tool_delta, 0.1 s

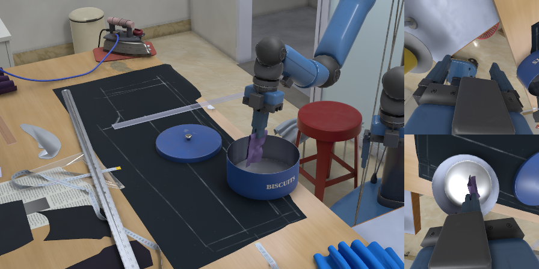R 128 793 1322, -14 97 -18, -79 0 61, 2. L 432 807 1178, 0 100 0, -95 0 31, 94. Camera 934, -1 52 86, 100 3 0

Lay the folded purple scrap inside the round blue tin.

R494498532500484500499 L500500500
